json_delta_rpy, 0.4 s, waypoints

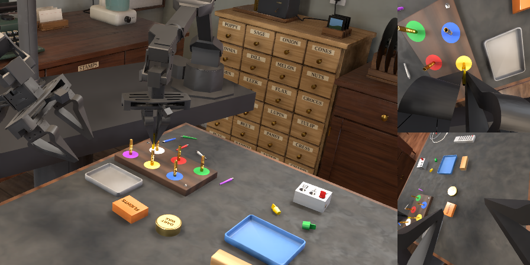R 513 -233 203, 42 49 -76, 63 -77 -15, 66. L 370 38 88, -1 0 -100, -43 -90 0, 4. Camera 1185 -601 597, -65 63 -42, 65 75 10

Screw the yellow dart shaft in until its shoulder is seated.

{"right": {"position": {"x": -0.8, "y": -0.2, "z": -0.1}, "rotation": {"roll": 0.1, "pitch": 0.0, "yaw": -0.1}}, "left": {"position": {"x": 0.1, "y": -0.8, "z": 0.1}, "rotation": {"roll": -0.1, "pitch": -0.1, "yaw": -19.9}, "grip": 0.29}}
